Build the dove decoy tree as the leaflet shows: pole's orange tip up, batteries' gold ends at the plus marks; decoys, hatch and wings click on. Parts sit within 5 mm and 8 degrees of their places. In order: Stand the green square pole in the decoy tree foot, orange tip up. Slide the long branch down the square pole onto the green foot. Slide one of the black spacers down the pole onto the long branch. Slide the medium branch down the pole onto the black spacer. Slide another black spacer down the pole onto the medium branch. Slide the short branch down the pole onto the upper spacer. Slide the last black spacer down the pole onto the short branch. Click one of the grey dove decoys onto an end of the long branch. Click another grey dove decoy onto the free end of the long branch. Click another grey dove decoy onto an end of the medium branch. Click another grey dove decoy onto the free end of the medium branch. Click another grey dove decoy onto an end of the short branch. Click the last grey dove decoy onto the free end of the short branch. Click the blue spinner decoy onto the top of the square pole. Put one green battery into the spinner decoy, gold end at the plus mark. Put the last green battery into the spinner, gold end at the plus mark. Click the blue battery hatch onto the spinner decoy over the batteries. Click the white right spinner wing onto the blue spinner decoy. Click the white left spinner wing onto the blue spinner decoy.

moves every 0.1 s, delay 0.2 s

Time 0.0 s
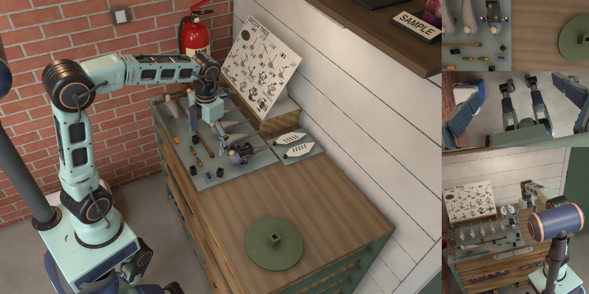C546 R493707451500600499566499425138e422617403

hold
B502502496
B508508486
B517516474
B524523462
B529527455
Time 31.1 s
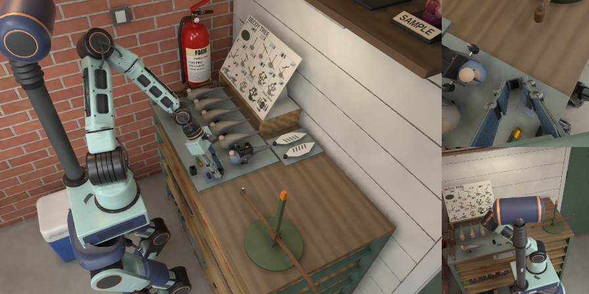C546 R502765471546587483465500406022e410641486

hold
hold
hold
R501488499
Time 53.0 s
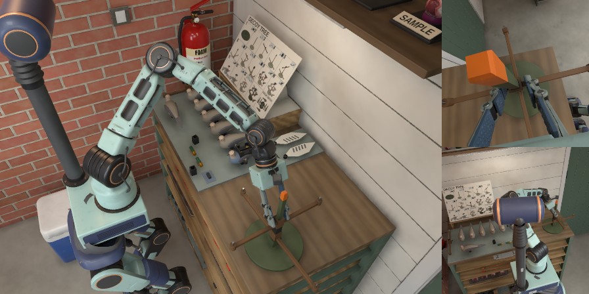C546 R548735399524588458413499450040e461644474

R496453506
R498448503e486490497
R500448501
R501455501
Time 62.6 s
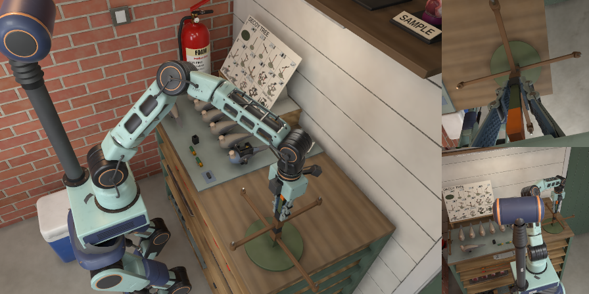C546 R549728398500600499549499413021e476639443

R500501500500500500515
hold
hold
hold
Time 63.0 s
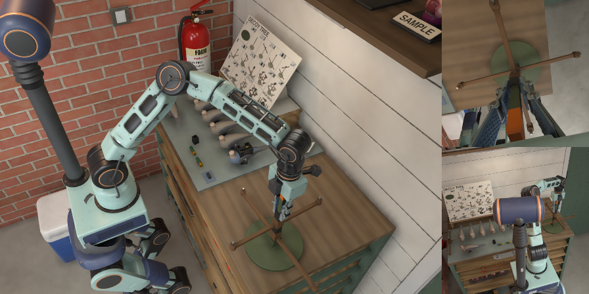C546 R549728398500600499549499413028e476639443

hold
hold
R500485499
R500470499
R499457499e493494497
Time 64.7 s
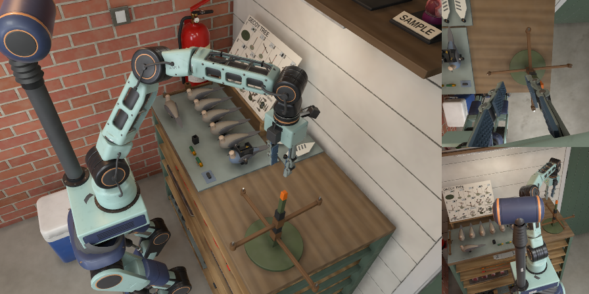C546 R545692419506600503566499425045e456627445

R487508550502491498500e477492504
R486509551502491498500e478493503
R485510550503491499500e481494502
R485510550503491499500e484495501
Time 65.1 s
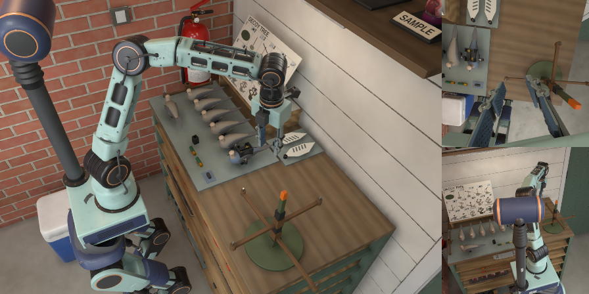C546 R539697445509599508578498437045e445623447

R485510550503491499500e486497502
R484511550503492499500e488498503
R483511550503491499500e489498503
R483511548503491499500e491499504
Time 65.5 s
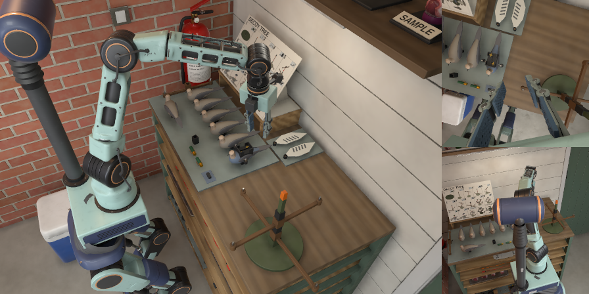C546 R533701464509599513585499447045e439621448

R483511549503492499500e492500506
R482512550503492499500e493501508
R482512548503492499500e494502509
R481513548503492499500e496503511
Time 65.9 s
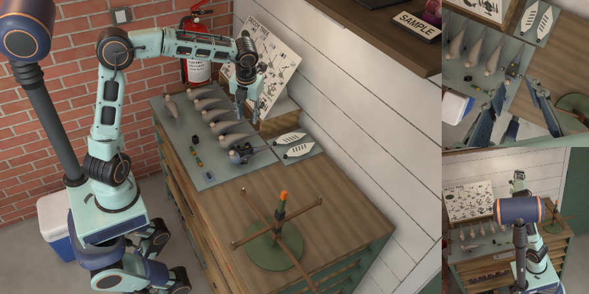C546 R525706486509598518591499459045e436621451

R480513549503491499500e496504512
R480512548503491499500
R481513547503492499500
R480514548503492500500
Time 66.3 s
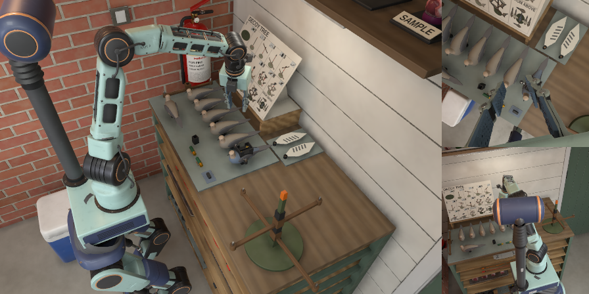C546 R517711508508597522596499471045e434623456

R479514548503492500500
R479513547504492499500
R478514547504491499500e497509520
R478514547503491500500
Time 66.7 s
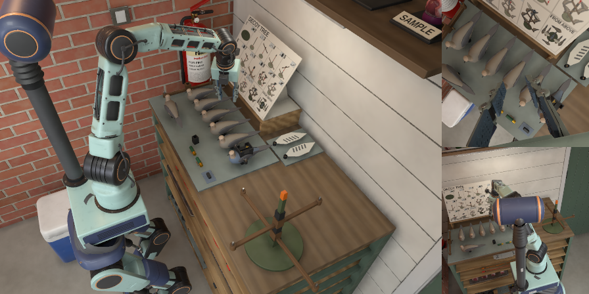C546 R508718529505596527598499483045e434627464

R477515546503492500500
R477515545504492500500
R477514545504492500500
R477515545503491500500
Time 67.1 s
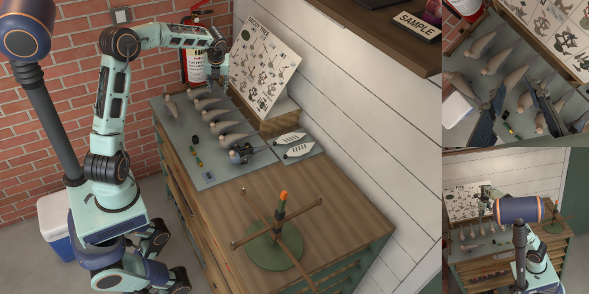C546 R498724549502595531600499496045e434632473

R476516545503491500500e499518523
R476516544504492500500e499519523
R475517544504491500500e501520521
R476518543504491500500e503522521
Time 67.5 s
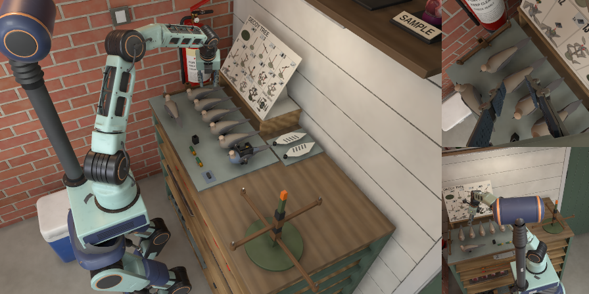C546 R488731570497594535600499509045e434640484

R476518542504491501500e503524521
R475519542504491501500
R474521542504490501500
R474524541504489501500
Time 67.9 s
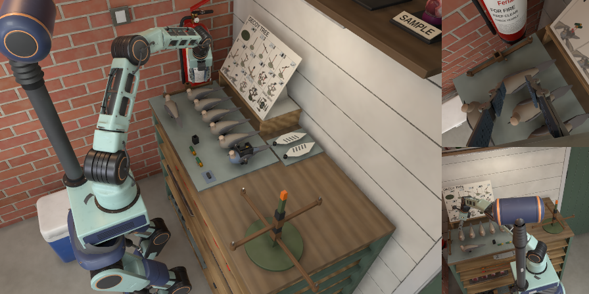C546 R476739589491592539597500523045e435651494

R476525537504489501500
R481524528504490501500
R488521518504491501500
R496512508503495501500
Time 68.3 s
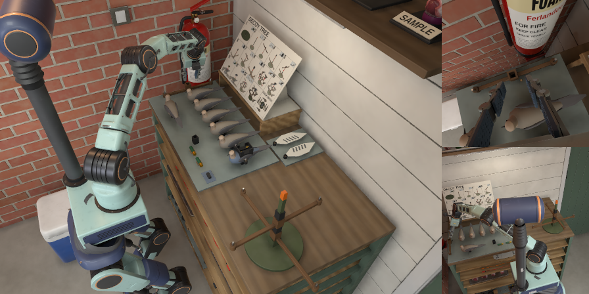C546 R465750606483590540592500539045e438666502

hold
hold
hold
R499512500
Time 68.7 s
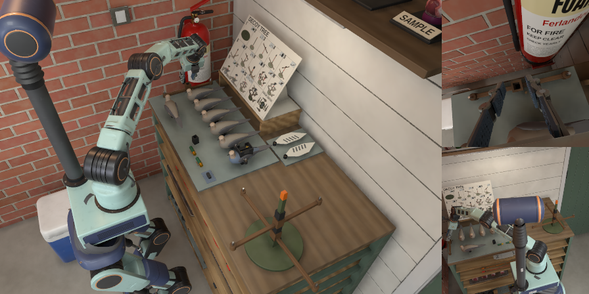C546 R463754609480589542589499545045e440669503

R499523500
R500525501
R500520500
R500511500500501500500
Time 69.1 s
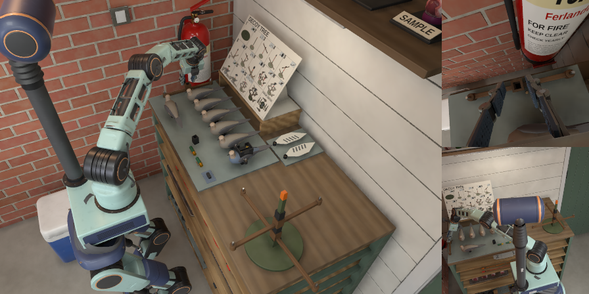C546 R463761609480589542589499545045e441673505

hold
hold
R500500500500500500460
R500500500500500500460
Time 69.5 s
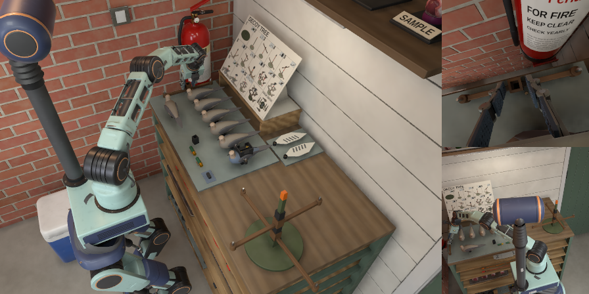C546 R463765609480589542590500544045e441674505

R500500500500500500460
R500500500500500500462
hold
hold
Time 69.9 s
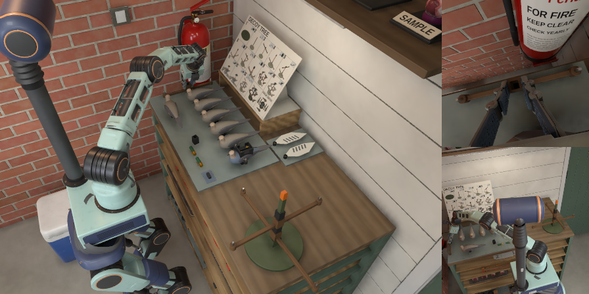C546 R463765609480589542590500544026e441674505

hold
hold
R500486500
R501471499e494487496
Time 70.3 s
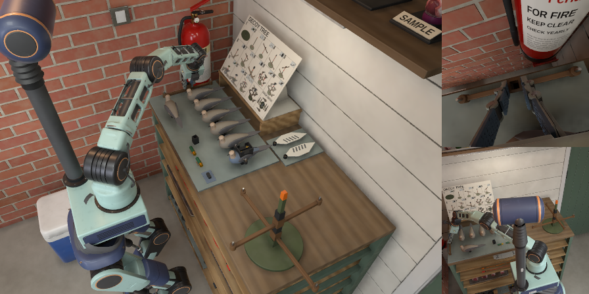C546 R463765609480589542590500544025e441674505

R504460496500502500500
R508458493500505500500
R518461483500508500500
R526464474500510500500
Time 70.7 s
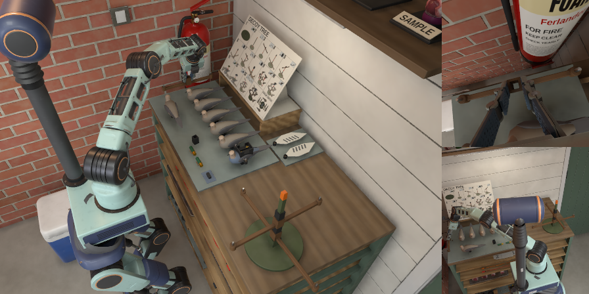C546 R465750608482588543591499541025e439665502

R531469467499511500500
R532473465499510500500
R531477464499509500500e499473478
R530479463499509500500e498476478
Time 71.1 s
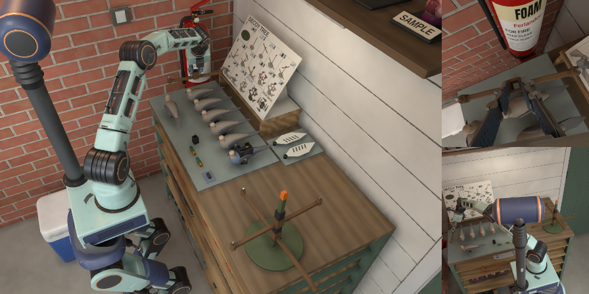C546 R479734592489588546597499524025e439650492

R530480461500509500500e499477477
R531480459500509500500
R529481459499508500500
R528482459499508500500
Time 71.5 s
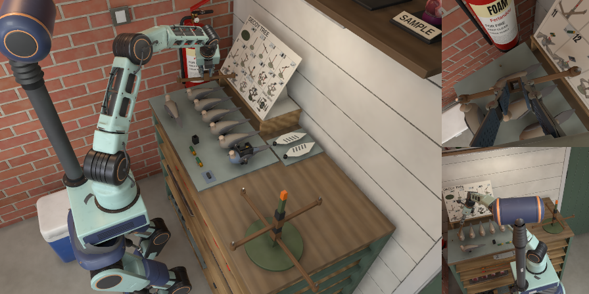C546 R491727577495588547599499512025e438639481

R527483458499508500500
R527483457499508500500
R526484458500508500500
R526484456500508500500e498487480
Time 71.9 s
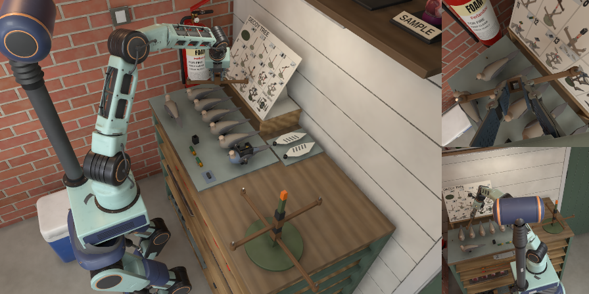C546 R503719558501588547600499499025e439631470

R525484455499508500500
R523485456499508500500
R524486455499508500500
R523486454500508500500
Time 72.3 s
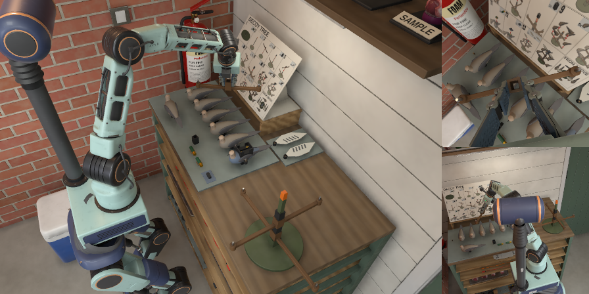C546 R514712538507588546599499486025e438625460

R522486454500508500500
R521486452500509500500
R520487452499509500500
R519487453499508500500e497495486
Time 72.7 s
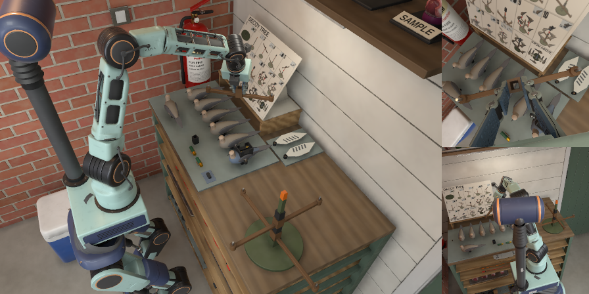C546 R524706517513588546596500474025e437622450

R518487452499508500500e497496487
R517488452500508500500
R517488451500508500500
R517488450500508500500
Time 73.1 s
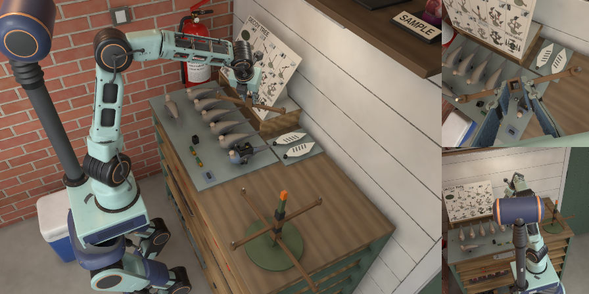C546 R532700495518588543592500462025e436619443

R515488451499509500500
R514489449499509500500
R513489449500508500500
R513489448500509500500
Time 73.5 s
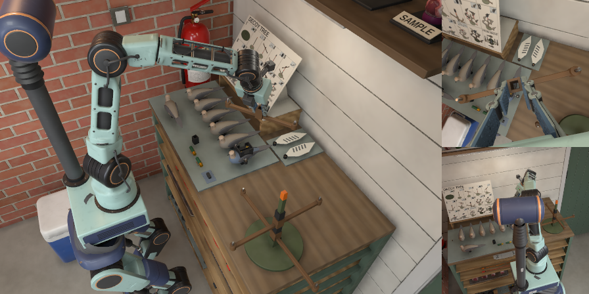C546 R538695473524588540587500450025e436618437

R512490449499509500500
R510491450499509500500
R510491448500509500500e505501498
R509491447500509500500e507502499
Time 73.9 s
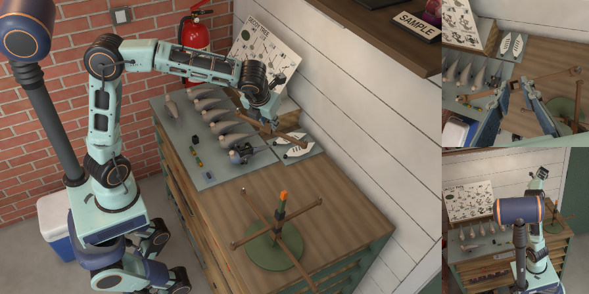C546 R544690450529588537579500439025e436618433

R508492447500509500500e508502498
R506493447499509500500e509502497
R505493446499510500500e510502497
R504495448500510500500e511502497
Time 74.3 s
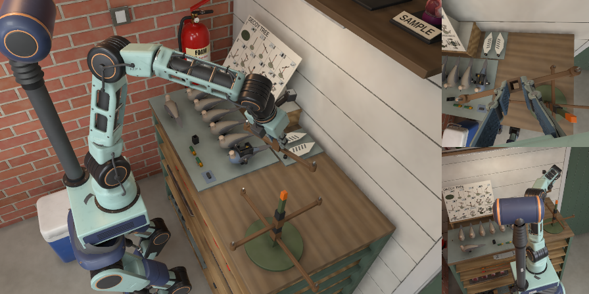C546 R547687427533588533570500428025e440619432

R502497447500512500500e511503496
R501499449500512500500e510503496
R500503461499511499500e506502497
R499506474499509500500
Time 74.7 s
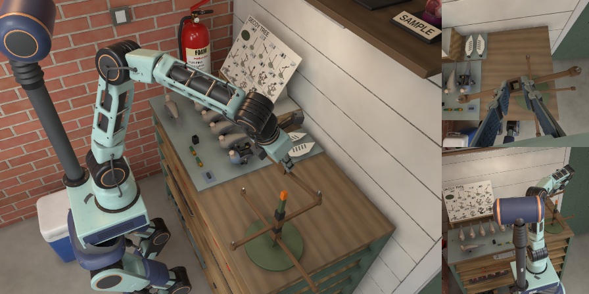C546 R548685404539588527557500418025e446620430

R499504488499506500500
hold
R500500501500500500500
hold
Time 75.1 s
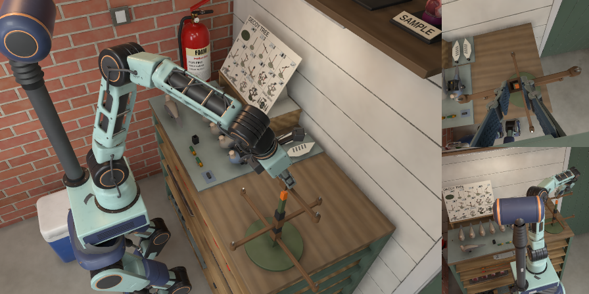C546 R547687397541588522549499413025e446620430

hold
R501510500
R501520501
R501520501
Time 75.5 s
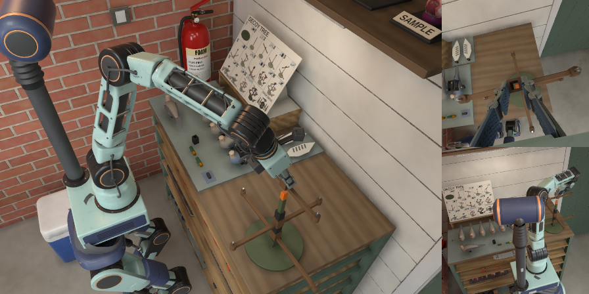C546 R547688397541588523549500413025e447620430

R500516500
R499523499
R500532499
R500539499
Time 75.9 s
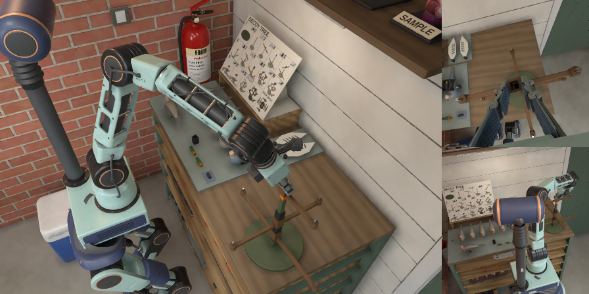C546 R548698397541588523549500413025e448621431

R500542499
R500535500
R499523500e510504504
R499510500
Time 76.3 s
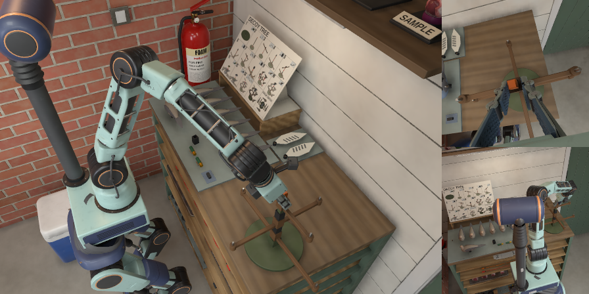C546 R548715397541588523549500413025e454623431

R500503500500500500500
hold
hold
R500500500500500500515
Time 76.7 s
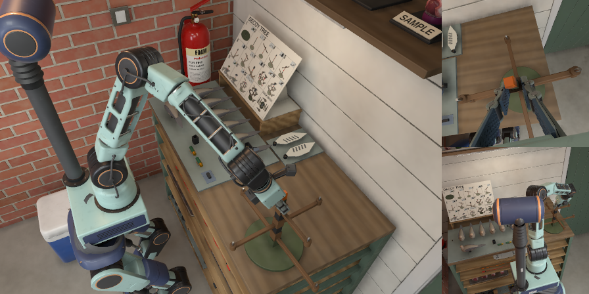C546 R547718396541588523549500413025e455624432

hold
hold
hold
hold
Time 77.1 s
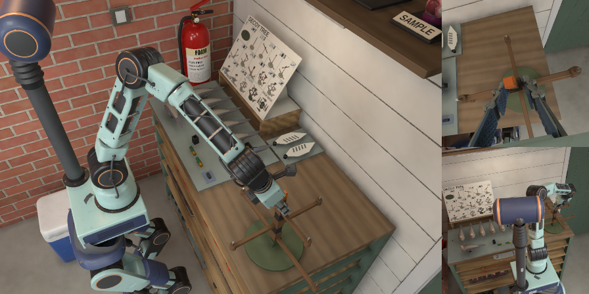C546 R547718396541588523549500413040e455624432

hold
R495488497
R489475494
R489466495
R493462501500500501500
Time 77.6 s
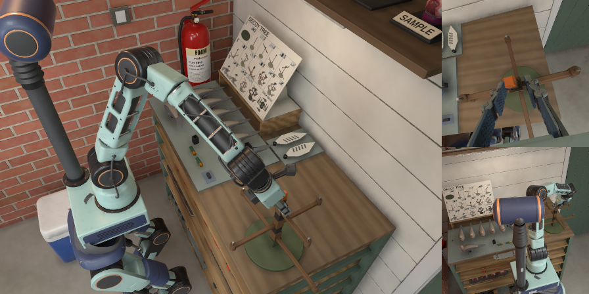C546 R546714395541588523549500413040e451622431

R499462514499500503500
R502467527498499504500
R503476541497499504500e486497509
R501487549497499504500
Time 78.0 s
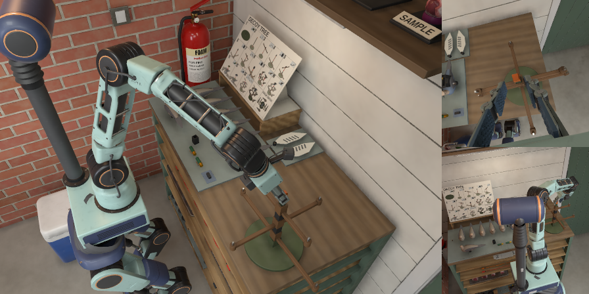C546 R544698398539589522549500413040e443619430

R498496553498499504500
R495502553498499505500
R493507553498499504500
R491510551498499504500
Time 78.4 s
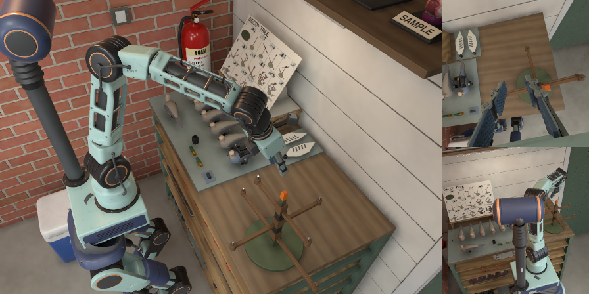C546 R544693420533593518550499414040e437618433

R488513550499498504500
R486515549498498504500
R483517548498499504500e494500510
R482517546498499503500e495501512
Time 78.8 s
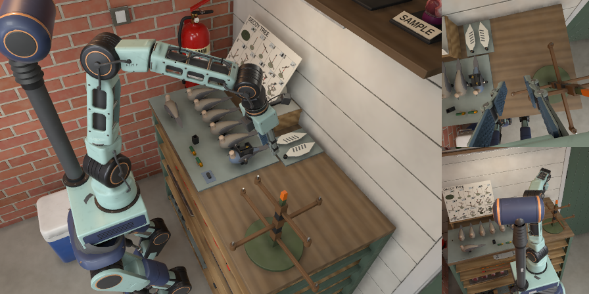C546 R539699445526595515552499415040e433618436

R481519545499499503500
R479520544499499504500
R476522542498499504500
R474523542498499504500
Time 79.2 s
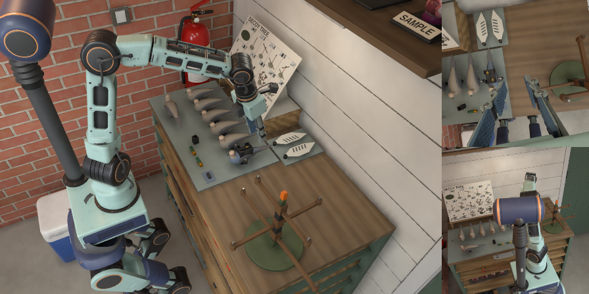C546 R531706463522597513553499415040e431618441

R473522539498499504500
R473523537498499503500
R471524536498499503500
R469524535499499504500e494505519
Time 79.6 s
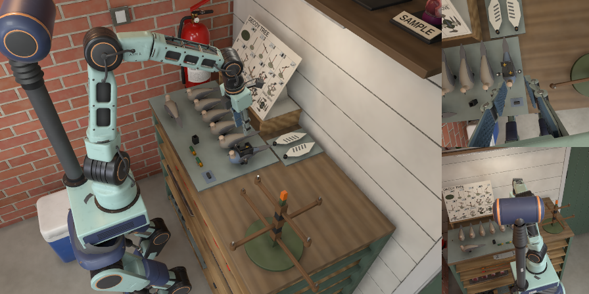C546 R520716481517598509554499416040e430619447

R468526533499499504500
R467527533498499504500
R466527530498499503500
R465528529498499503500
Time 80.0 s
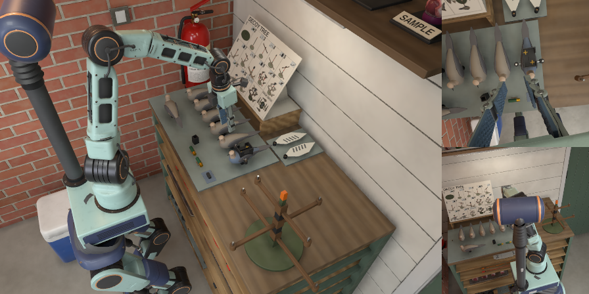C546 R506727496512599507555499417040e427622456

R464528526498499504500
R464529524498499504500
R465532522499500504500
R466534519498500504500e492512524
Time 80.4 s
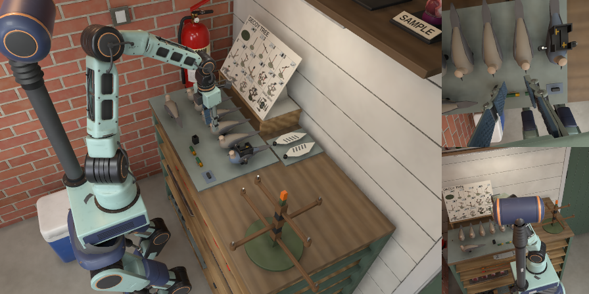C546 R491740509507600503557499418040e424625465

R474530514498499503500e494512522
R483524508499499503500e499510516
R493513503
hold
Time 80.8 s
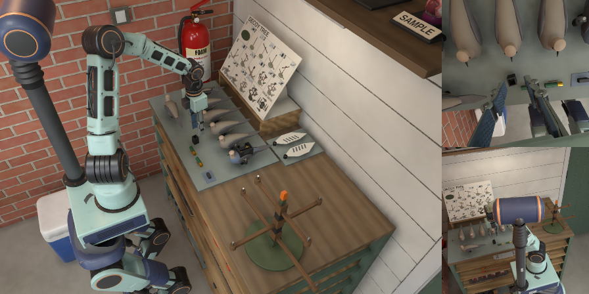C546 R478753516502600499557499418040e422631474

R500500500
hold
R500502499
R500511499500499500500
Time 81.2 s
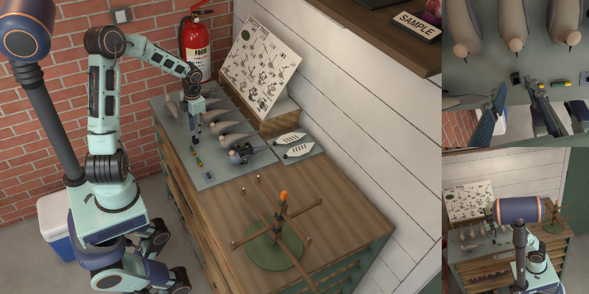C546 R477756517501600500557500418040e422631474

R500522499
R500524500
R500519500
R500510500
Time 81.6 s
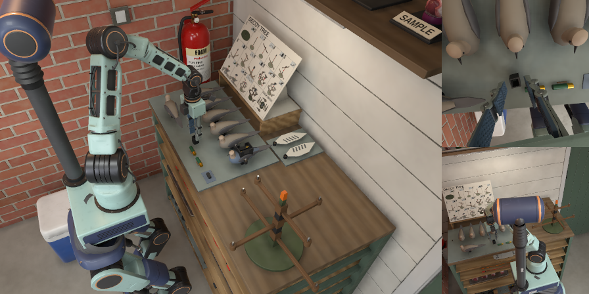C546 R477763516501600500558499418040e424634478

hold
hold
R500500500500500500460
hold
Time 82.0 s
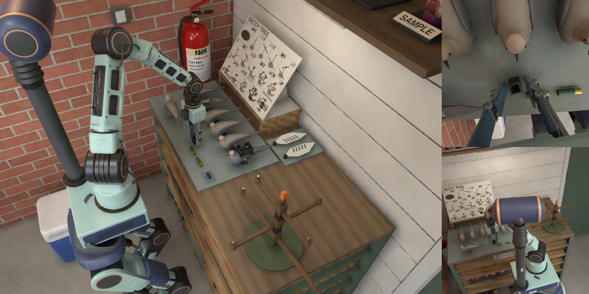C546 R477766516501600500558499419040e425635480

hold
hold
hold
hold
